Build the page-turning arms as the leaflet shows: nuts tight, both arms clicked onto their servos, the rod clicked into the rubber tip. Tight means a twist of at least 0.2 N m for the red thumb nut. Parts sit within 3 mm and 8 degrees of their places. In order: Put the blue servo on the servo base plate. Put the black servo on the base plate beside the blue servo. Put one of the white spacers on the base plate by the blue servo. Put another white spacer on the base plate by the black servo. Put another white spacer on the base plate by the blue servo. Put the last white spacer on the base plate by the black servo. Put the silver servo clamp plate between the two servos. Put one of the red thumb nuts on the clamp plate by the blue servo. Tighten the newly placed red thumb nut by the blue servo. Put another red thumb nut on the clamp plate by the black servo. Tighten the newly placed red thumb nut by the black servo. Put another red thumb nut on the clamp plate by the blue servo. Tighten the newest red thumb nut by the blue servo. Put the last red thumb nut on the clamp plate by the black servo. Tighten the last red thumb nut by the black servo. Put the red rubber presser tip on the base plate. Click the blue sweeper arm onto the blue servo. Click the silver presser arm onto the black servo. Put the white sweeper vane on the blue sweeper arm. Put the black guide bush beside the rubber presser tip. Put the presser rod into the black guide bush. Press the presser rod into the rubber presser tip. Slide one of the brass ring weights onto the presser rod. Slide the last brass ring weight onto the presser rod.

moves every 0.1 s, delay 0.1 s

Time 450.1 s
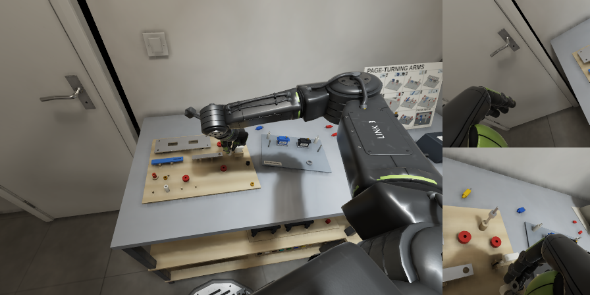C545 R508610365500600500560501580005t514535624i524555626m507556625r490542559l479540554e566543335 L400544286499600500539500408096t515512623i521394624m504394625r487393622l472396602e382506193 E477546

R543500525501511499500
R540498523500511500500
R537498522500510500500
R535499520500510500500
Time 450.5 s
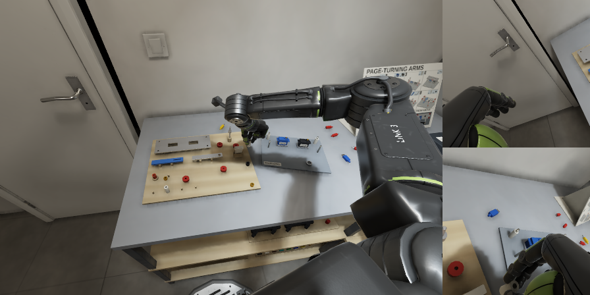C545 R527611377500600500573500569005t514535624i524554626m507556625r490542559l479540554e577544331 L400544286499600500540500408096t515512623i521394624m504394625r487393622l472396602e382506193 E477546

R533499520501511500500e509500496
R535499521501511500500e508499496
R535500521501510500500e506499497
R527507515500507499500
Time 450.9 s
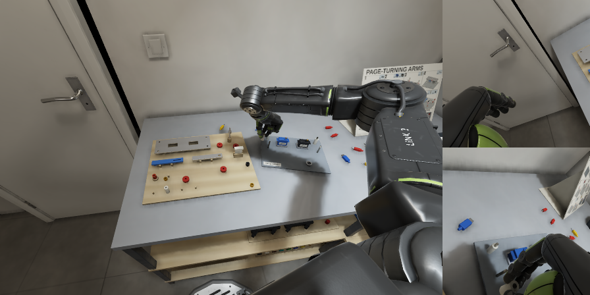C545 R542611386499600500583501556005t514535624i524554626m507556625r490542559l479540554e582544329 L400545286499600500540500408096t515512623i521394624m504394625r487393622l472396602e382506193 E477546

R516513509500504500500
R507515503501502500500
R502509500
R500504498
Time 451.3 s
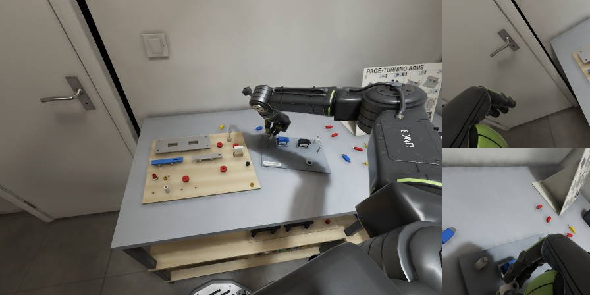C545 R550616391499600500587500550005t514535624i524554626m507556625r490542559l479540554e582546328 L400544286499600500540500408096t515512623i521394624m504394625r487393622l472396602e382506192 E477546

hold
R500499499
hold
hold
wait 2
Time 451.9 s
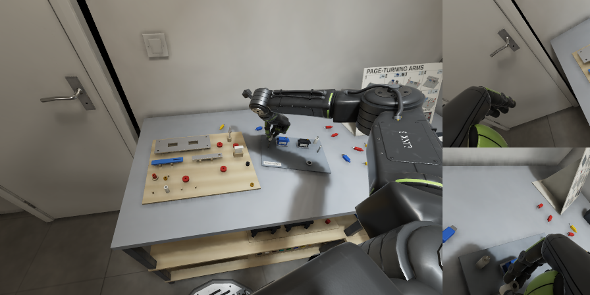C545 R550617391499600501587500550005t514535624i524554626m507556625r490542559l479540554e582547328 L400544286499600500539500408096t515512623i521394624m504394625r487393622l472396602e382506193 E477546

R499498498
hold
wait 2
R501502499500500499500
R501504499501500499500
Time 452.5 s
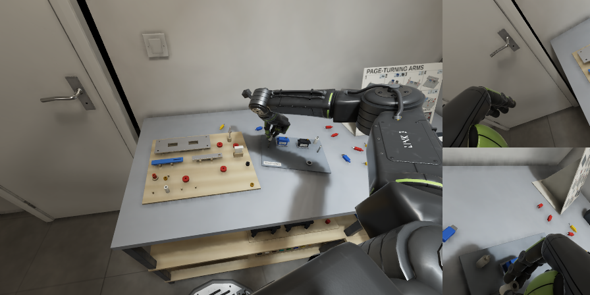C545 R550617391500600501587500550005t514535624i524554626m507556625r490542559l479540554e582547329 L400544286499600500540500408096t515512623i521394624m504394625r487393622l472396602e382506193 E477546

R501503498
R501501498
R500501499
hold
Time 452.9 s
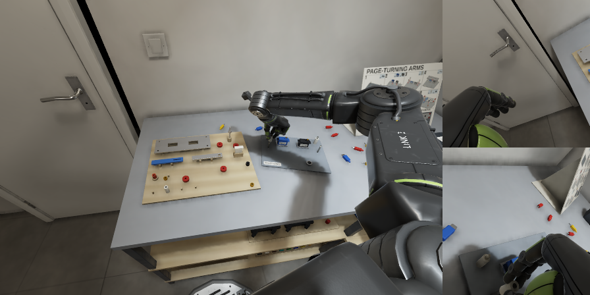C545 R550618391500600502587499550005t514535624i524554626m507556625r490542559l479540554e582547328 L400544286499600500540500408096t515512623i521394624m504394625r487393622l472396602e382506192 E477546

R500501499t502506499i500497499
R500502499
hold
hold
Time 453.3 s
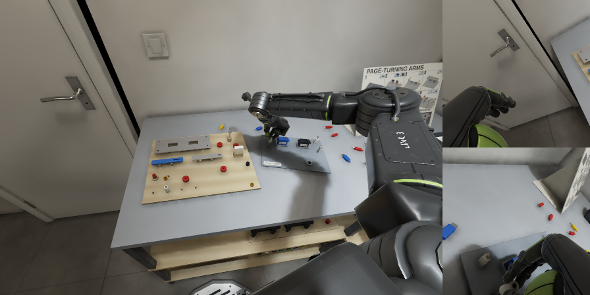C545 R550619391500600501587499550005t515535624i525554626m507556625r490542559l479540554e582548329 L400544286499600500540500408096t515512623i521394624m504394625r487393622l472396602e382506193 E477546

hold
R501507499t501510497i498496499m499496498l500500499
R501515499t502514495i498494498m499494497r499501498l500501499
R501519499499500501500i498493497l500501498
